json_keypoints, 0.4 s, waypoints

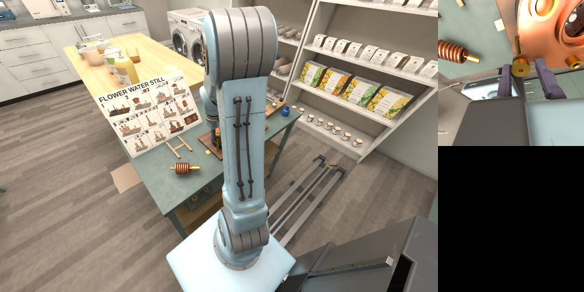R 400 -181 140, 0 0 -100, -9 -100 0, 37. Base. Camera 0 134 643, 51 -43 -75, -65 -76 0
{"arm": {"points": [400.2, -180.7, 260.0, 402.6, -152.4, 139.9, 397.7, -209.5, 140.1]}, "base": [0.0, 0.0, 0.000]}

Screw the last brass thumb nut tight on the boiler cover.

{"arm": {"points": [388.2, -184.7, 260.4, 369.2, -163.6, 140.4, 407.8, -206.0, 140.5]}}
